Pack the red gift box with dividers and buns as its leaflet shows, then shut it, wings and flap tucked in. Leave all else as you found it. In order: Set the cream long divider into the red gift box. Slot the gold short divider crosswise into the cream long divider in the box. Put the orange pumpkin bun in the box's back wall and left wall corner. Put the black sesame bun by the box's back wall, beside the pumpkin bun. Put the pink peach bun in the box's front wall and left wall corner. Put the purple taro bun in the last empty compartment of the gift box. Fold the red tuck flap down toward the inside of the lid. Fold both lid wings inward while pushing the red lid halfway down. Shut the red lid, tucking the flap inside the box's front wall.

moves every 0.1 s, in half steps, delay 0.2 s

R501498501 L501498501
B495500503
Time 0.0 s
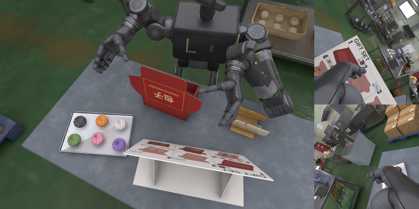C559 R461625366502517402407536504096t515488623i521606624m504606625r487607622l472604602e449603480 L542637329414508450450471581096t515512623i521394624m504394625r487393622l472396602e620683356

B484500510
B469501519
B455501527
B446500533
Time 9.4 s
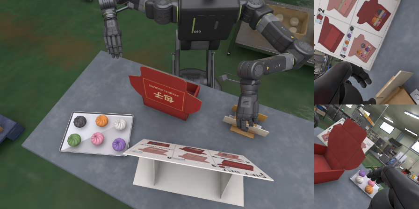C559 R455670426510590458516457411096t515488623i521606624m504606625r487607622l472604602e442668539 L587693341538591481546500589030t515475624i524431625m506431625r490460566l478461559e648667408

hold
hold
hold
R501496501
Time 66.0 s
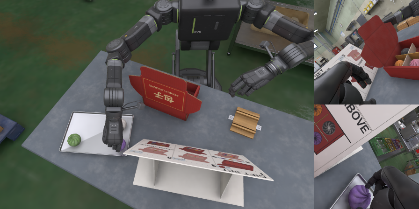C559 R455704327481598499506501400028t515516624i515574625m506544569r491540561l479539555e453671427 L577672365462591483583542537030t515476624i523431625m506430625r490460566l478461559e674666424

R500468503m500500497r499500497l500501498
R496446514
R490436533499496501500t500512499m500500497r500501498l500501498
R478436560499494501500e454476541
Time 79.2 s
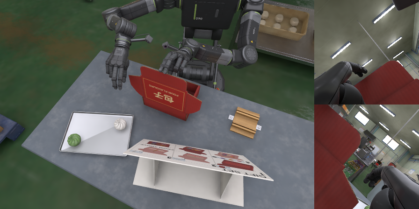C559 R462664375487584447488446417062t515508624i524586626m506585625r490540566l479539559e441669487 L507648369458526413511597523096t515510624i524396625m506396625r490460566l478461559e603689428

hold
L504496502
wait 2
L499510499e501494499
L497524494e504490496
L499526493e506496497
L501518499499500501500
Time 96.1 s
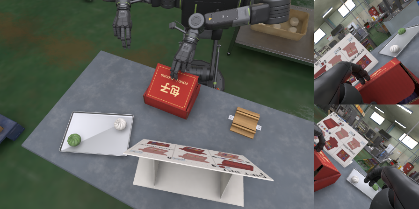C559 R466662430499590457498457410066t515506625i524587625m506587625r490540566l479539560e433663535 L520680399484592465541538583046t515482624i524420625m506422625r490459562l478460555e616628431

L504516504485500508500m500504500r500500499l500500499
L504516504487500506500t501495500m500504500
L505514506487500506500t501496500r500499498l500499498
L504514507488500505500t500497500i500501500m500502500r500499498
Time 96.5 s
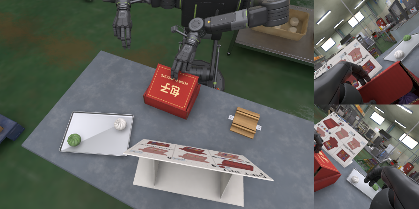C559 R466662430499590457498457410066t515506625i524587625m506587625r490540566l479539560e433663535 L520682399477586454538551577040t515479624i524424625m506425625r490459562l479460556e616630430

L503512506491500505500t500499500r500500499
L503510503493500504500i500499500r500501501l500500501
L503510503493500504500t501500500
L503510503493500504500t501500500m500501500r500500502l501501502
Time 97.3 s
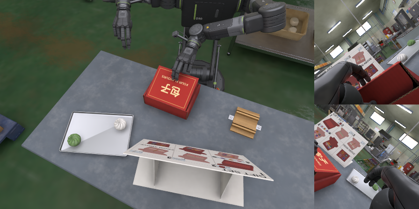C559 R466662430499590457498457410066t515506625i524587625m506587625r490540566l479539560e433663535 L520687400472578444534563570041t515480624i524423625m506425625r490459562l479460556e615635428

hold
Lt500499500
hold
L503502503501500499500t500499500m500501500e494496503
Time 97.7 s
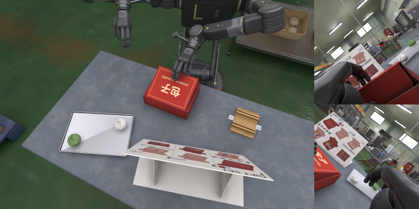C559 R466662430499590457498457410066t515506625i524587625m506587625r490540566l479539560e433663535 L521687400472577443534564569043t515482624i524423625m506425625r490459564l479460558e614636428

L504504504504500499500t500501500m500499500e496492504
L504506507506500497500i500498500m500499500e497494503
L505506509507500496500t500502500i500498500m500498500
L505504509507500496500t500502500i500497500m500498500
L505504509507500496500t500506500i500495500m500496500
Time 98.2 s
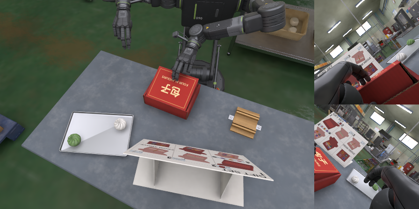C559 R466662430499590457498457410066t515506625i524587625m506587625r490540566l479539560e433663535 L521688401473579445535562571045t515483624i524422625m507423625r490459564l479460558e614634429

L505506509507500496500t500511500i500489500m500490500r500500501l500500501
L505506509510500496500t500510500i500488499m500489499
L505504506510500496500i500490499m500491499r500501501
L505504506510500496500i500498500m500495499
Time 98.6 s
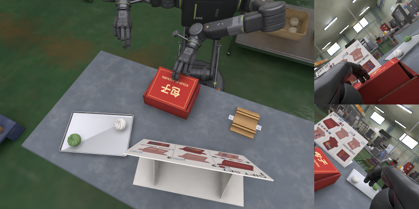C559 R466662430499591457498457410066t515506625i524587625m506587625r490540566l479539560e433663535 L522689402475582448536557574059t515489624i524415625m507415626r490459565l478461558e615634429

L505504506509500495500i500503501
L504506504509500495500i500505501m499501500l501500501
L504508504510500496500i500506501
L504510504510500496500i499507500m499503501
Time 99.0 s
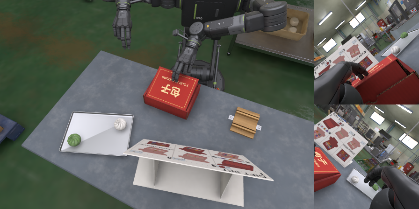C559 R466662430499590457498457410066t515506625i524587625m506587625r490540566l479539560e433663535 L522691403478586454538551577075t515495624i524406625m507405624r490460566l478461559e615634429

L504510504507500496500i499507500m500504501
L504512504506500497500i499507500m500504501
L504514504504500499500m500504500
L504514504504500499500
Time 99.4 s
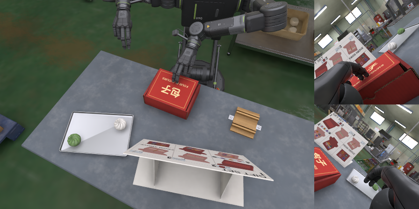C559 R466662430499590457498457410066t515506625i524587625m506587625r490540566l479539560e433663535 L523693404480589459539545580072t515496624i524409625m506408625r490460566l479461560e616634428

L503514503e493500501
L503512503m501503500
L503508503501500499500
Lm501504500
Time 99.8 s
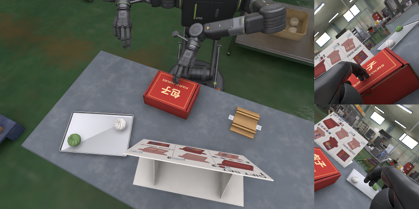C559 R466662430499590457498457410066t515506625i524587625m506587625r490540566l479539560e433663535 L523696405481590461539543581070t515496624i523412625m506409625r490460566l479461560e615635428

Li501501500
Li501501501
Li501500501
hold
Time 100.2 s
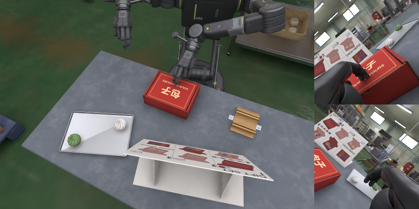C559 R466662430499590457498457410066t515506625i524587625m506587625r490540566l479539560e433663535 L523697405481590462540543581069t515495624i524413625m507410625r490460566l479461560e615635428

Li500499500m500504500
L501488501t500505500i500494500m499498501
L503464500t500510500i500488499m499492500
L516438497500502500500i500489499m500490500
L537422491500506500500i500494499e562458515
L559418485500510500500i500499500e584458519
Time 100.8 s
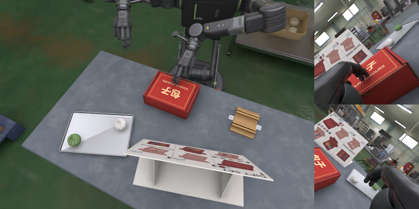C559 R466662430499591458498458409066t515506625i524587625m506587625r490540566l479539560e433663535 L523695405482591462540542581078t514500624i524406626m506408626r490460566l479461560e616634429

L573420480500514500500e602468521
L580424479500516500500e610474527
L583426479500516500500e611478534
L580426479499514501500
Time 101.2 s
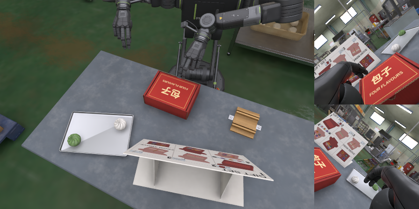C559 R466662430499590457498457410066t515506625i524587625m506587625r490540566l479539560e433663535 L532679402480591463545542579090t514506624i524400625m507401625r490460566l479461560e631627432

L575430481500514500500
L563442484501512501500
L547456487501508501500
L533472492500504500500
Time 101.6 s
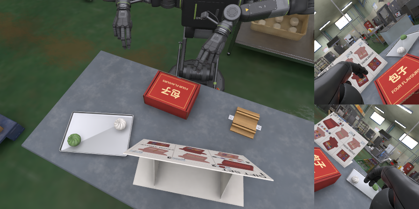C559 R466662430499590457498457410066t515506625i524587625m506587625r490540566l479539560e433663535 L548666397476591465553542574090t514506624i524401625m507401625r490460566l479461560e652624439

L516484497
hold
hold
hold
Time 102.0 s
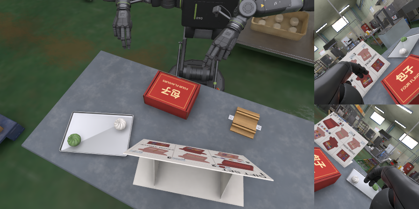C559 R466662430499590457498457410066t515506625i524587625m506587625r490540566l479539560e433663535 L555659395474591466555542572090t514506624i524401625m507401625r490460566l479461560e659624442

L504498502
hold
L504498502
L504500502
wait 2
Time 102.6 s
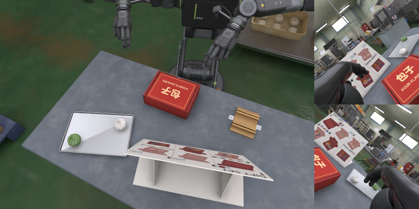C559 R466662430499590457498457410066t515506625i524587625m506587625r490540566l479539560e433663535 L555659395474591466555542572090t514506624i524401625m507401625r490460566l479461560e659624442

hold
hold
hold
hold
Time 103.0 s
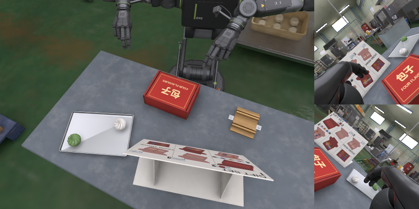C559 R466662430499590457498457410066t515506625i524587625m506587625r490540566l479539560e433663535 L555660395474591466555542572090t514506624i524401625m507401625r490460566l479461560e660624442

hold
hold
hold
hold
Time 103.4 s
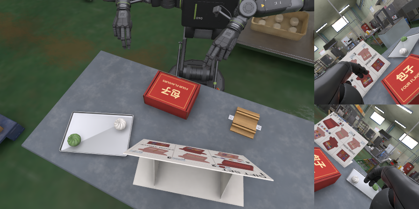C559 R466662430499590457498457410066t515506625i524587625m506587625r490540566l479539560e433663535 L555660395474591466555542572090t514506624i524401625m507401625r490460566l479461560e660624442

done
